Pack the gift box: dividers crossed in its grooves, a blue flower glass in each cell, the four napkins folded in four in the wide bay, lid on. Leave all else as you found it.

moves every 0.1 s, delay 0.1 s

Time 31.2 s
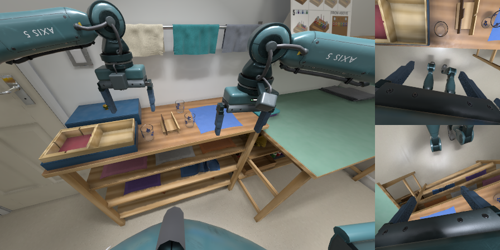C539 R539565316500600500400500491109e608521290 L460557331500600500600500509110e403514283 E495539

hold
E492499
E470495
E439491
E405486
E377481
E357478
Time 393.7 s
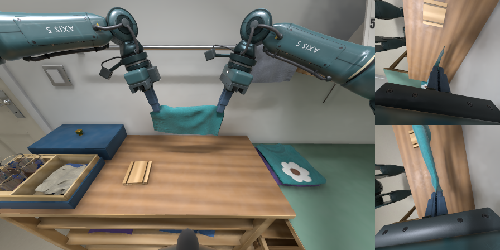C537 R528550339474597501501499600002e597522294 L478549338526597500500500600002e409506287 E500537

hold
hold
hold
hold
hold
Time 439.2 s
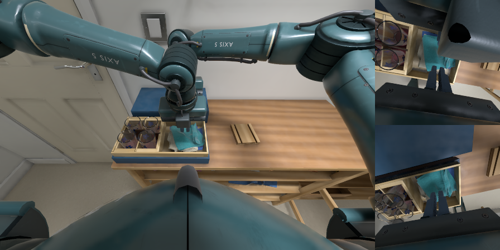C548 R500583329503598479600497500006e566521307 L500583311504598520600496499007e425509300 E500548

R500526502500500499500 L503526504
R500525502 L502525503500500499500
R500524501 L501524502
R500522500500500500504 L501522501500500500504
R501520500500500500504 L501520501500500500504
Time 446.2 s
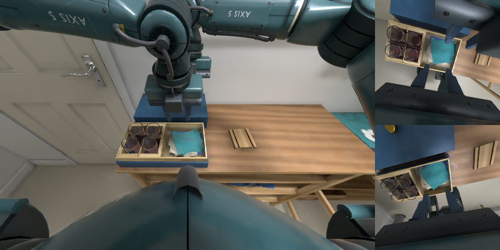C548 R503566328500598479600500499039e569514304 L496566309500598521600500500040e421503295 E500548

R500479500e500479500 L500479500e500479500
R500480500e500479500 L500480500e500480500
R500480500e500480500 L500480500e500480500
R500481500e500480500 L500481500e500480500
R500480500e500480500 L500480500e500480500
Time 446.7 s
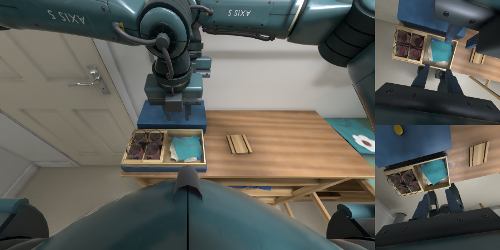C548 R503566328500598479600500499039e569513304 L496566309500598521600500500040e421503295 E500548

R500481500e500480500 L500481500e500480500
R500482500e500481501 L500483500e500481501
R500488500e501484501 L500488500e500483502
hold
hold
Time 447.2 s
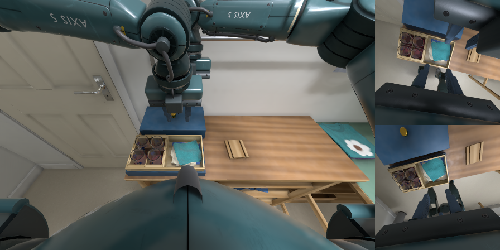C548 R503567328500598479600500499039e569514304 L496567309500598521600500500040e421503296 E500548

R500500500
hold
hold
R509498501 L491498499
R518497503 L482497498
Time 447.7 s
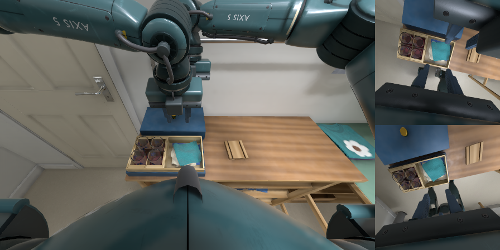C548 R503568328500598479600500499039e569514304 L496568309500598521600500500040e421503296 E500548

R524496504 L476496498
R525496504 L475496497500501500500
R526495504 L473496497
R527495504500499500500 L472496497
R527495503501498500500 L473496498500499500500e474503484
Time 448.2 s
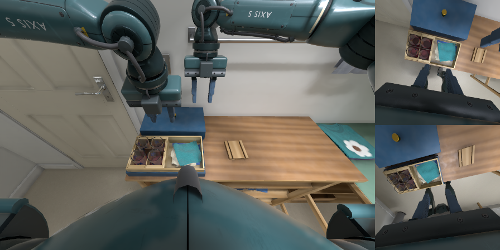C548 R515566330500598479600500499039e579514302 L484566307501598521600499499040e408505291 E500548

R525495503501496500500 L476495499500498499500e478503484
R521494503503493500500 L485494502499493498500e485502489
R517494503505489499500 L494494506499488496500e493501494
R515494503506486499500 L500494508499486495500e497499497
R514494502506485499500 L501493509499486494500
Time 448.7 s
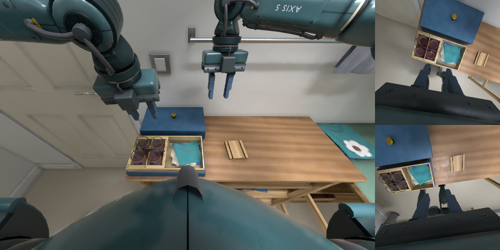C548 R528563332502599484599499510039e588513298 L474563308502598520600496509040e398507284 E500548

R514493502506485499500 L501492510499485494500
R514493502506485499500 L502493509499484494500
R514493503506485499500 L503493509499484494500
R515493502506485499500 L502493510499485494500
R515493502506485499500 L502492510500485493500
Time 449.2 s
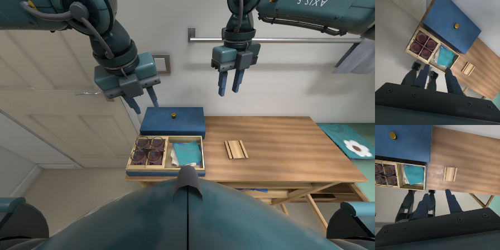C548 R535559333507600497593495537039e595512295 L475559313507598520592486536040e397507283 E500548

R514493503506485499500 L502492510500484493500
R514493503507484500500 L502492510499484494500
R514493502507484500500 L502493510499484494500e501496498
R515492502506484499500 L502493510499484494500e500495497
R514492502506484499500 L502492510499484493500
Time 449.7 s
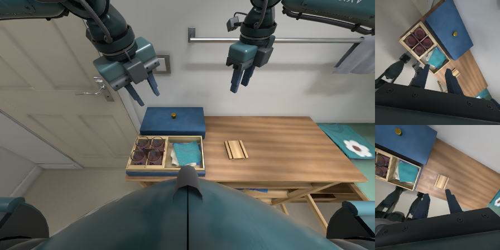C548 R543556334507599511578488561039e603512289 L476555318513597522575476562040e397506282 E500548

R514493503506485499500 L502492510499484493500
R514493503507485499500 L502492510499484494500
R513492502507485499500e515501486 L502493510499485494500
R513492502506485499500e514501486 L502493511500485494500
R512492504506485499500 L506491513500486493500
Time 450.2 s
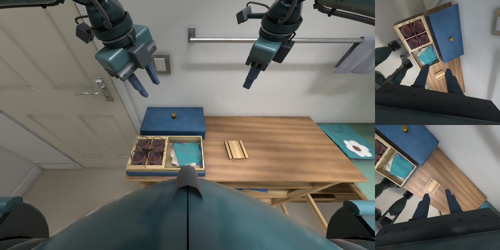C548 R550552335504597525557478579039e611513283 L477551324518595524551470581040e397505282 E500548

R509491506506486498500 L512489515501488493500
R507488509505487497500 L518488518502490492500
R505486511505487496500 L522486521503492491500
R503485512505487496500 L523486522503493491500
R502485512505488496503 L524486521503493492503e516493508
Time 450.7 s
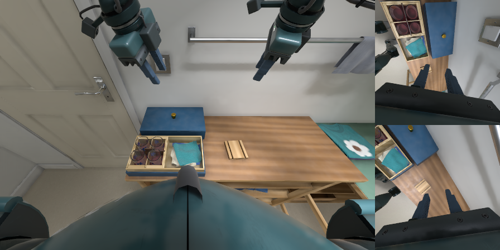C548 R555546339500594535534467588039e615514279 L484545332525592531527463589040e402503285 E500548

R502486512505489496500 L523486520503493492500e516493507
R502487512505489496500 L521487519503493492500e515495506
R502487511504489497500 L520488518503494493500
R502488510504490497500 L519488517503494493500
R502489509504491497500 L518489516502495493500
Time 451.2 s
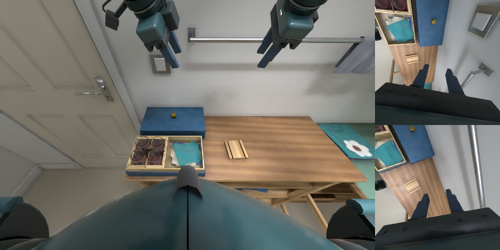C548 R556538345498590543512458590042e614513279 L496538343534586539510456589043e410500289 E500548

R501490508504492497500 L515491514502495494500
R500494505502495498500 L509494509
hold
hold
hold
